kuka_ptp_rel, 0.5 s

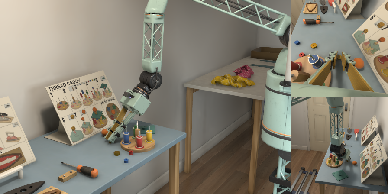R joints -32 64 113 137 41 3, 673 579 30, 21 66 -72, 95 -31 0, 19. Torso joints 306. Base. Camera -423 1753 713, 58 -76 -29, -80 -60 -1

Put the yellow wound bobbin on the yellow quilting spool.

PTP_REL {A1 0.05, A2 -6.80, A3 3.24, A4 -3.49, A5 -2.57, A6 3.97}
GRIP(14.4)
